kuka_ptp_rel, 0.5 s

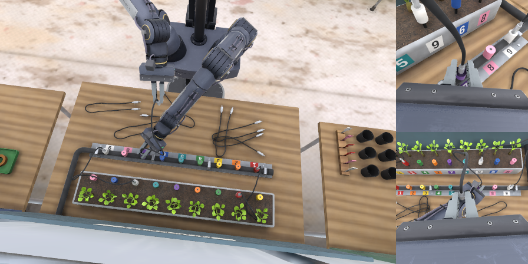R joints 3 11 39 98 -50 56 46, 502 -106 1203, 62 4 -79, 7 -100 0, 11. L joints -29 73 0 74 6 -9 -27, 626 -197 881, 59 -54 -60, -68 -74 0, 18. Torso joints 542. Base. Camera 891 38 1957, -35 1 -94, -10 99 5

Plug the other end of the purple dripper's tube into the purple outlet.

R: PTP_REL {A1 -0.02, A2 0.00, A3 0.00, A4 0.04, A5 -0.03, A6 -0.01, A7 0.05}
R: GRIP(0.0)
L: PTP_REL {A1 1.02, A2 -5.09, A3 0.86, A4 8.01, A5 -0.89, A6 -2.94, A7 -0.15}
L: GRIP(23.8)
